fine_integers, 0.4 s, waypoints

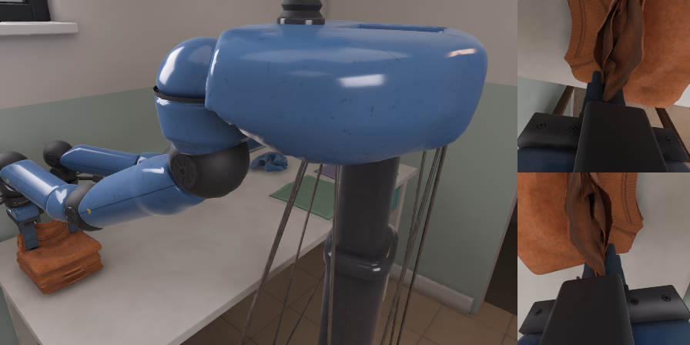R 683 11 895, 4 -1 -100, 96 -29 4, 10. L 717 119 894, 3 -1 -100, -95 30 -3, 10. Base. Camera -190 643 1484, 38 -84 -40, -91 -42 2
68285,1102,89457,25016,18491,328,978,71672,11940,89437,-18529,25135,-427,984,0,0,0

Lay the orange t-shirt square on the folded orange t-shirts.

69179,1075,89457,24970,18476,426,4378,72384,11829,89437,-18473,25074,-529,4384,33,-4,3
